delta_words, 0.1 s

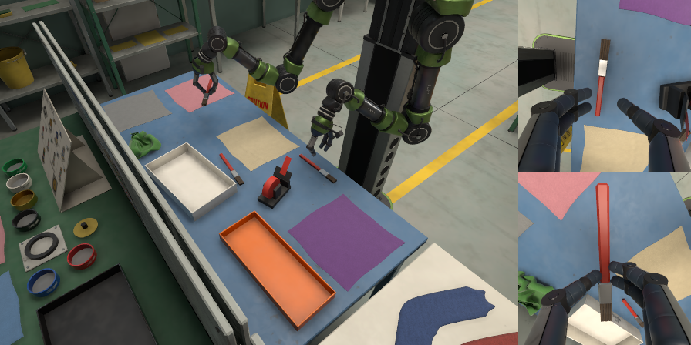R -251 763 1238, -1 100 0, 100 1 1, 11, tips 0 -13 145, 12 14 146, -12 16 146. L 199 831 915, 0 100 0, -77 0 -64, 36, tips 0 27 145, 12 -26 147, -12 -26 147. Base. Camera 944, -2 72 69, 100 3 0

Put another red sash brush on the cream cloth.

R right 0 close 11t500512495i500488495m500487495 L down 21 away 6 tipaway 0 close 1t500500500i500500500m500500500 B500500500
